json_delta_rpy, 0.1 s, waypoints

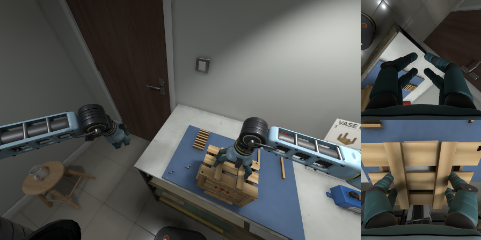R 389 -161 201, 0 1 -100, -27 -96 0, 102, tips 18 -59 132, 19 60 131, -19 60 132, -19 -59 132. L 433 312 241, 37 7 -93, 80 49 36, 12, tips 18 14 131, 19 -14 131, -19 -14 132, -19 14 131. Base. Camera 133 12 712, 68 10 -72, 14 -99 0

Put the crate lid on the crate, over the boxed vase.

{"right": {"position": {"x": 0.0, "y": 0.0, "z": -6.0}, "rotation": {"roll": -0.5, "pitch": 0.0, "yaw": 0.2}, "grip": 0.79, "thumb": {"thumb_x": 0.0, "thumb_y": 23.5, "thumb_z": 2.6}, "index": {"index_x": 0.0, "index_y": -38.3, "index_z": 1.3}, "middle": {"middle_x": 0.0, "middle_y": -39.0, "middle_z": 1.4}, "ring": {"ring_x": 0.0, "ring_y": 37.2, "ring_z": 1.3}}, "left": {"position": {"x": -0.1, "y": -0.5, "z": 0.3}, "rotation": {"roll": -0.1, "pitch": 0.4, "yaw": -0.3}, "thumb": {"thumb_x": 0.0, "thumb_y": -0.5, "thumb_z": -0.1}, "index": {"index_x": 0.0, "index_y": 0.3, "index_z": -0.1}, "middle": {"middle_x": 0.0, "middle_y": 0.1, "middle_z": 0.0}, "ring": {"ring_x": 0.0, "ring_y": -0.8, "ring_z": 0.0}}, "base": {"forward": -0.1, "left": 0.1, "turn_left": 0.0}}
